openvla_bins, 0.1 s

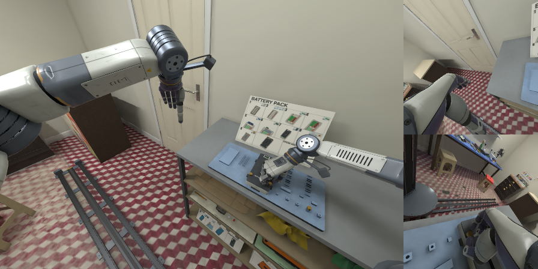R 296 214 589, 0 81 58, -99 6 -8, 8, tips 17 30 107, 18 63 108, 7 44 74, -10 40 66, -21 39 59. L -83 -82 490, 0 81 58, 23 57 -79, 96, tips 15 12 123, 21 -106 124, 4 -106 125, -13 -107 122, -28 -104 102. Base. Camera 560, 0 -81 -58

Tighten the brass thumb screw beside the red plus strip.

128 128 127 129 96 105 22 128 128 128 128 128 128 128 128 128 128 128 128 128 128 128 128 128 128 128 128 128 255 128 128 128 128 128 128 128 128 128 128 128 128 128 128 128 128 128 128
